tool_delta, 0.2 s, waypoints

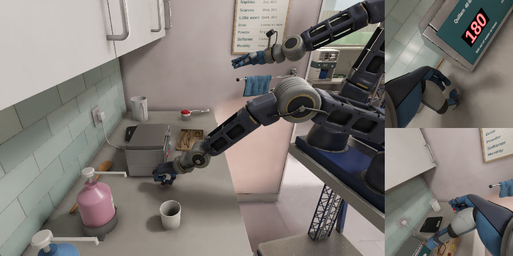R 187 146 920, -93 36 -10, -8 8 99, 81, tips 13 -10 103, 18 89 104, 3 90 105, -11 90 102. L -115 539 634, -24 97 5, 94 25 -22, 8, tips 14 -25 91, 15 -54 92, 5 -36 62, -8 -34 55. Camera 562, 0 44 90, 100 0 0

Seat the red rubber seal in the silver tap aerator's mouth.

R500500500500500500500 L498495500498500500500t500501500i500501500m500500500r500500500
